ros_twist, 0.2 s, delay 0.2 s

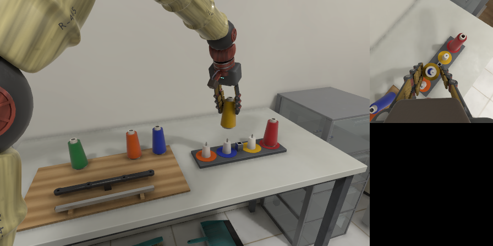R 532 -563 201, 26 -29 -92, -76 -65 -1, 47. Camera -155 -194 506, 87 -25 -43, -29 -96 -2

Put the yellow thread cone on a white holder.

twist: {linear: {x: -0.021, y: -0.168, z: -0.033}, angular: {x: -0.01, y: 0.03, z: -0.08}}
gripper: {position: 0.039}
